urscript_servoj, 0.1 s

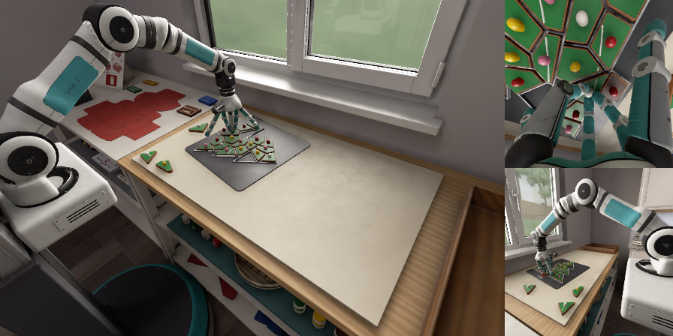R joints -1 52 73 -4 59 -46, 700 -5 49, -7 -7 -100, 65 75 -10, 10, tips 0 -14 147, 105 -34 136, 7 10 147, -8 11 146, -102 -33 138. Torso joints 624. Base. Camera 50 -716 613, 56 53 -63, 64 -76 -7
servoj([-0.0157, 0.9016, 1.2765, -0.0755, 1.0323, -0.7983])
rq_move(238)
set_thumb([0.000, -0.014, 0.147])
set_index([0.105, -0.034, 0.136])
set_middle([0.007, 0.010, 0.147])
set_ring([-0.008, 0.011, 0.146])
set_little([-0.102, -0.033, 0.138])
set_torso([0.624])
set_base([0.000, 0.000, 0.0000])

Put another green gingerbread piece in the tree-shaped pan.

servoj([-0.0159, 0.9069, 1.2763, -0.0758, 1.0266, -0.7972])
rq_move(255)
set_thumb([0.000, -0.010, 0.146])
set_index([0.107, -0.034, 0.135])
set_middle([0.005, 0.006, 0.145])
set_ring([-0.006, 0.008, 0.146])
